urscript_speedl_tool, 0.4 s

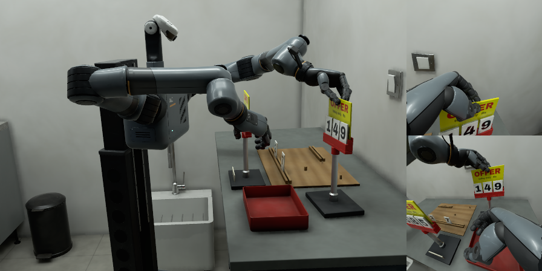R 119 298 1088, -13 70 70, 99 15 3, 40, tips 17 18 124, 26 75 125, 6 75 124, -15 75 121. L 384 204 1092, 14 68 -72, -99 13 -7, 0, tips 17 -38 123, 24 -54 124, 6 -52 124, -13 -51 120. Base. Camera 1384, -1 26 97, 100 5 0

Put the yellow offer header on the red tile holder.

speedl(in_tool([0.000, 0.000, 0.000, 0.00, 0.00, 0.00]), a=5) # right
rq_move(150) # right
set_thumb([0.000, 0.000, 0.000]) # right
set_index([0.000, 0.000, 0.000]) # right
set_middle([0.000, 0.000, 0.000]) # right
set_ring([0.000, 0.000, 0.000]) # right
speedl(in_tool([-0.011, 0.006, 0.015, 0.03, -0.03, 0.01]), a=5) # left
rq_move(255) # left
set_thumb([0.000, 0.000, 0.000]) # left
set_index([0.000, 0.000, 0.000]) # left
set_middle([0.000, 0.000, 0.000]) # left
set_ring([0.000, 0.000, 0.000]) # left
set_base([0.000, 0.000, 0.000])
